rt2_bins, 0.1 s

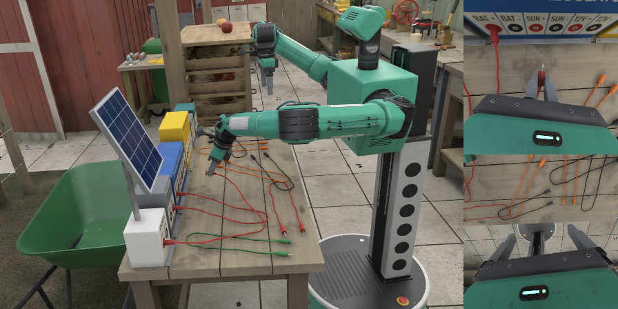R 403 -133 1171, 0 0 -100, 0 -100 0, 110. L 664 64 932, 40 -14 -91, -33 -94 0, 13. Base. Camera 687 1338 1610, -7 -90 -44, -99 12 -8

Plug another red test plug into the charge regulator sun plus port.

0 128 128 128 128 128 128 0 135 128 123 128 128 140 255 128 128 128
